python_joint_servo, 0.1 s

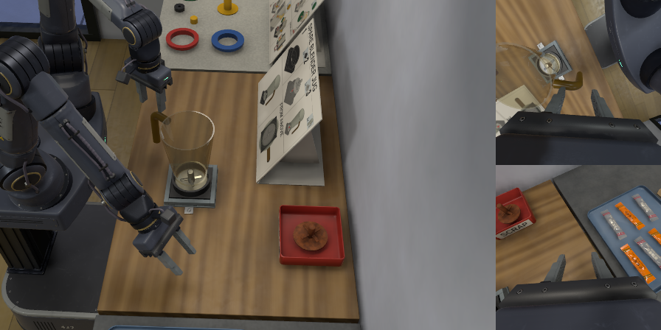R joints -35 23 -63 121 40 3 141, 468 -381 126, 55 -24 -80, -40 -92 0, 50. L joints -65 24 -29 97 -4 74 97, 352 -2 249, 0 0 -100, -84 54 0, 50. Torso joints 457. Base. Camera 613 -1016 1219, -1 65 -76, 100 4 3
right.servo_j([-0.613, 0.397, -1.099, 2.117, 0.702, 0.049, 2.452])
right.gripper.move(0.050)
left.servo_j([-1.138, 0.427, -0.503, 1.694, -0.078, 1.287, 1.688])
left.gripper.move(0.050)
torso.move(0.457)
base.move(0.000, 0.000, 0.000)

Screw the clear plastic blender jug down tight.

left.servo_j([-1.208, 0.446, -0.600, 1.692, -0.034, 1.287, 2.128])
